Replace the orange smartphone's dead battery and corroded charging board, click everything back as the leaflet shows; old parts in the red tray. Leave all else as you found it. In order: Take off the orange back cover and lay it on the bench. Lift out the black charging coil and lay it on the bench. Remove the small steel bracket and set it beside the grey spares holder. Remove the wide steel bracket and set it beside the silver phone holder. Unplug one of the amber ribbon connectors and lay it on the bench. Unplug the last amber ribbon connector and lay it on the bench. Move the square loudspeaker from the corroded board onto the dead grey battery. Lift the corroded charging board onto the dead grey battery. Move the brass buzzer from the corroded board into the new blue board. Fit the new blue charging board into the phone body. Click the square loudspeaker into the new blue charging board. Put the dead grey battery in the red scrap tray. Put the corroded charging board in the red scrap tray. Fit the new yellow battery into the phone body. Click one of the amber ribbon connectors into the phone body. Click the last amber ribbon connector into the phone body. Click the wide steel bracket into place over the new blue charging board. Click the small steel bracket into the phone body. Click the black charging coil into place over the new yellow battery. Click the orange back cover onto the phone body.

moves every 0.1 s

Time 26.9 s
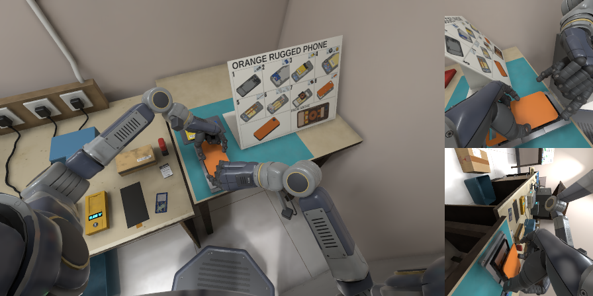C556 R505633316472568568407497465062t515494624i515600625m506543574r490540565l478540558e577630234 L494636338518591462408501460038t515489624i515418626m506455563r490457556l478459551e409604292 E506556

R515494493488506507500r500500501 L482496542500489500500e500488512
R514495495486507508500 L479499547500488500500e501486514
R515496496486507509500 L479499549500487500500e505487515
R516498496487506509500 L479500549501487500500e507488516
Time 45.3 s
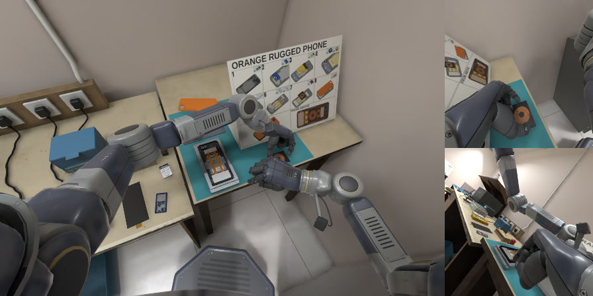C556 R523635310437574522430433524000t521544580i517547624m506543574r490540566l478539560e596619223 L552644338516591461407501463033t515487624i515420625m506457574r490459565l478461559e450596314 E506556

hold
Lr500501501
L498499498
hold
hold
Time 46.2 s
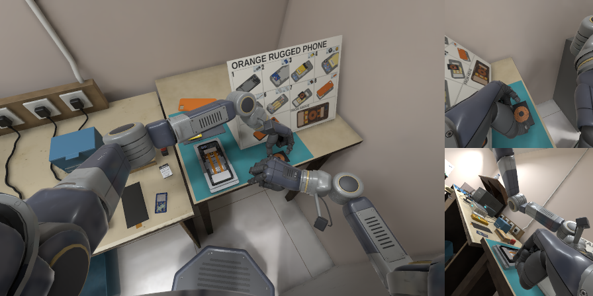C556 R523636310437574522430433524000t521544580i517547624m506543574r490540566l478539560e596619223 L549641337516591461407501463028t515483624i515424625m506457574r490460566l479461560e447596314 E506556

L466490486t500496500i500505500e464503494
L457495483t500496500i500505500e458508488
L454498481t500496500e457510482
L453499480t500496499i500505499e458510478
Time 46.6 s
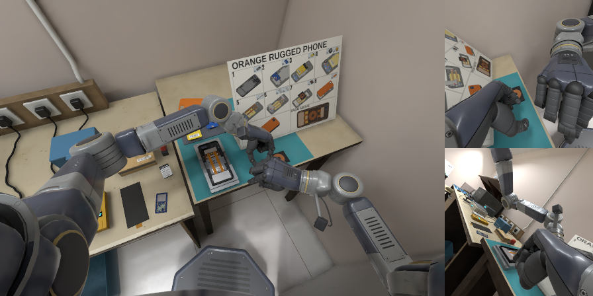C556 R523636310437574522430433524000t521544580i517547624m506543574r490540566l478539560e597619223 L531639330517591462407501462021t515478624i515428625m506457574r490460566l479461560e430599309 E506556

R498500500500499500500 L453500480t501488497i502513497m500500498r500500498l500500498e459510475
R493501504 L452500482t500497499i500504499m500499500r499500500l500500499e461509472
R487502511500499500500 L452500485t500502501i500497501m500500501r500500501l500501500e465507470
R477504519500498500500 L452500495t499506502l500500501e470503473
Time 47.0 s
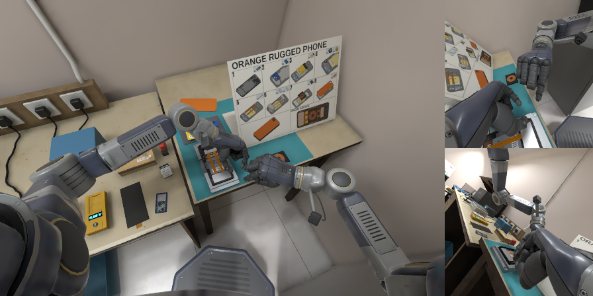C556 R519636314436574520429433522000t521544580i517547624m506543574r490540566l478539560e596620227 L510639323517591462407501462016t515475624i516432625m506456574r490460566l479461559e413603296 E506556

R470506526500497500500 L454500507e476499480
R465507531500497500500 L461500523e487494494
R463507532500497500500e489503548 L470500536e498491507
R466507529501498500500e491498545 L480500538e505490514
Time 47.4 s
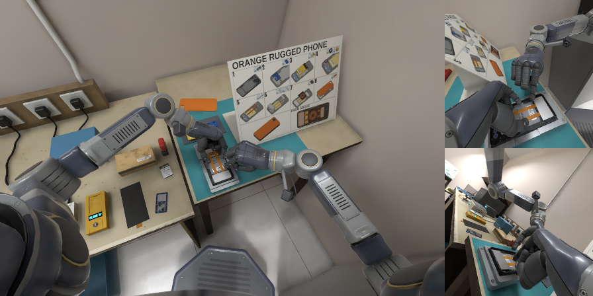C556 R504640327435575516428433519000t521544580i517547624m506543574r490540566l478539560e591623246 L495639335517591461407501462019t515477625i516430625m506457575r490460566l479461560e406601292 E506556

R472505525501498500500 L486500533e507491515
R480503517 L491501522e506494511
R487501511 L494502513
R494499505 L497502505
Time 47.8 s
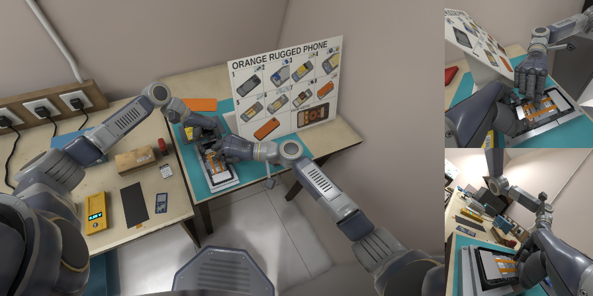C556 R496641333435575515427433518000t521544580i517547624m506543574r490540566l478539560e588622259 L491640343516590461407501463019t515477625i516430626m506457575r490460566l479461560e409598296 E506556

hold
L501500499
hold
hold
L500499499
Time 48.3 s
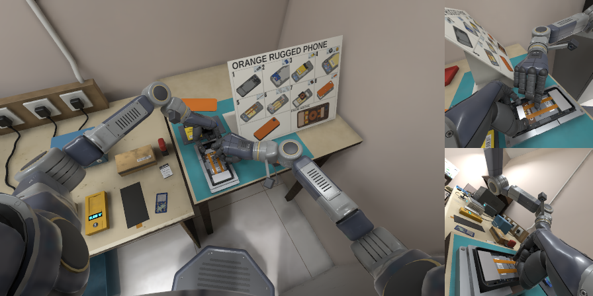C556 R495641334435574516428433518000t521544580i517547624m506543574r490540566l478539560e588622259 L491640344516591461407501463019t515477625i516430626m506457575r490460566l479461560e409598297 E506556

R501500498
L501499500
hold
hold
hold
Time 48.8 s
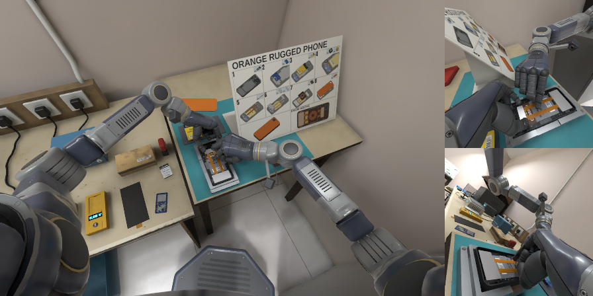C556 R495641334435574516428433518000t521544580i517547624m506543574r490540566l478539560e588622259 L491640344516591461407501463019t515477625i516430626m506457575r490460566l479461560e409598297 E506556

R501504499 L500503498
R501509499 L500507498
R500509499 L500507498
R500506499 L500505499
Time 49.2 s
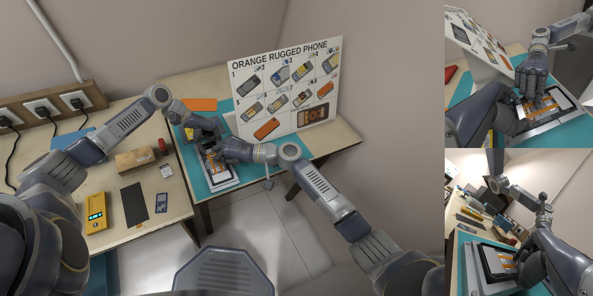C556 R496644334435574516428433518000t521544580i517547624m506543574r490540566l478539560e587623258 L491642344516591461407501463019t515477625i516430626m506457575r490460566l479461560e409599296 E506556

R500504499 L500503499
R500504499 L500502499
R501505499 L500501499
R500507499
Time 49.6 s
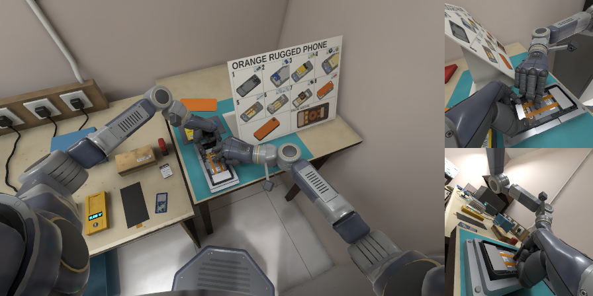C556 R496645334435574516428433518000t521545580i517548624m506543574r490540566l478539560e586623258 L491643344516591461407501463019t515477625i516430626m506457575r490460566l479461560e410600296 E506556

Ri500501500 Li499500500
hold
Rt500499501
Ri500502501 Li499499500
Rt500498501 Lt500495500i500504500
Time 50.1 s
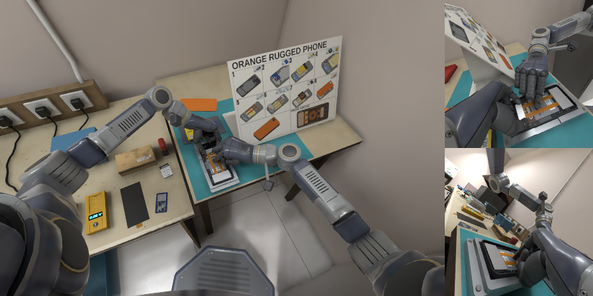C556 R496646334435575516428433518000t521545580i517549625m506543574r490540566l478539560e586623259 L491643344516591461407501463019t515478625i515430625m506457575r490460566l479461560e410600297 E506556

Ri500501500 Lt500494500i500505500
Ri500499500 L500501500
Lt500493500i500507500
Rt500497502 L500502499t500498499i500502499
Lt500494498i501507498m500500499r500500499l500500499
